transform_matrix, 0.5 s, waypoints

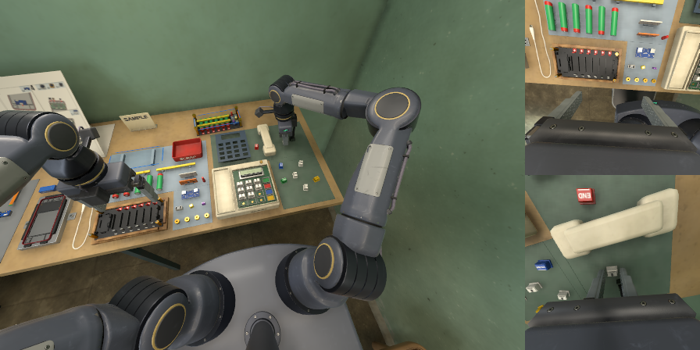R 558 -215 22, -2 -13 -99, 99 -17 1, 26. L 301 265 178, 0 0 -100, 0 -100 0, 110. Base. Head -12 57. Camera 41 -14 606, 53 -11 -84, -20 -98 0
right matrix: 0.170 0.985 -0.018 0.558 0.976 -0.171 -0.132 -0.215 -0.133 0.005 -0.991 0.022; gripper: 0.026
left matrix: 1.000 0.000 -0.002 0.301 0.000 -1.000 0.001 0.265 -0.002 -0.001 -1.000 0.178; gripper: 0.110
base: 0.000 0.000 0.000
head: -0.203 0.999

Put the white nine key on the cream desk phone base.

right matrix: 0.143 0.990 -0.021 0.553 0.980 -0.144 -0.137 -0.211 -0.138 -0.001 -0.990 0.031; gripper: 0.015
left matrix: 1.000 0.000 -0.001 0.301 0.000 -1.000 0.001 0.265 -0.001 -0.001 -1.000 0.178
